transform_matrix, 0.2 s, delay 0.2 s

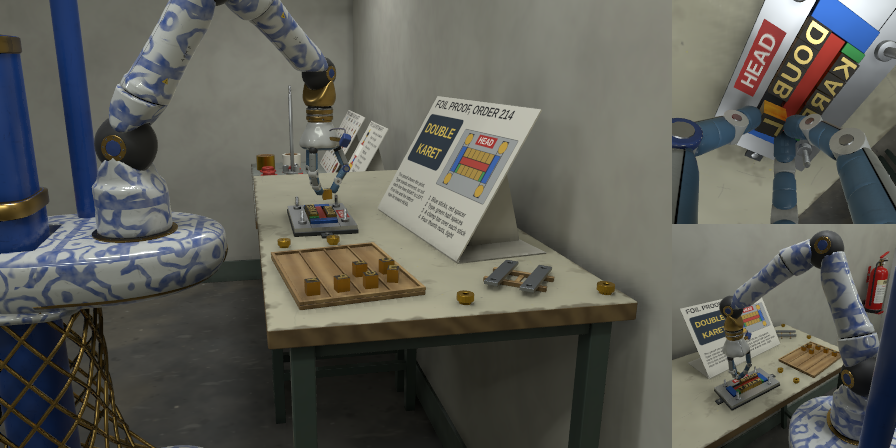R 442 159 74, -1 -1 -100, -100 0 1, 14, tips 0 -29 146, 8 4 147, -6 4 147. Base. Camera 291 -1189 359, 13 96 -26, 99 -14 -2
matrix: 0.005 -1.000 -0.007 0.442 -1.000 -0.005 -0.007 0.159 0.007 0.007 -1.000 0.074; gripper: 0.014; thumb: 0.000 -0.029 0.146; index: 0.008 0.004 0.147; middle: -0.006 0.004 0.147
base: 0.000 0.000 0.000

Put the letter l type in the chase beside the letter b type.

matrix: 0.004 -1.000 -0.005 0.442 -1.000 -0.004 0.001 0.160 -0.001 0.005 -1.000 0.065; gripper: 0.000; thumb: 0.000 -0.020 0.143; index: 0.006 -0.002 0.145; middle: -0.004 -0.001 0.145
